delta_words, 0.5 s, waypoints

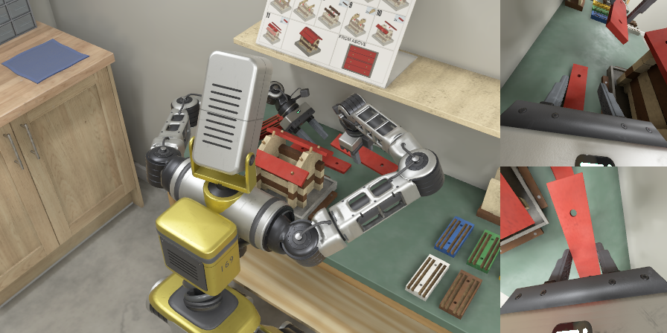R 279 1050 1226, 24 94 24, 68 -34 64, 45. L 168 1122 1380, 66 51 -56, -62 -5 -78, 56. Base. Camera 1198, -3 66 75, 100 4 0

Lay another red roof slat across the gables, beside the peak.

R left 95 up 68 near 6 tipaway 3 ccw 1 tipright 2 close 10 L right 3 down 27 away 4 tipaway 2 tipright 1 B500500500
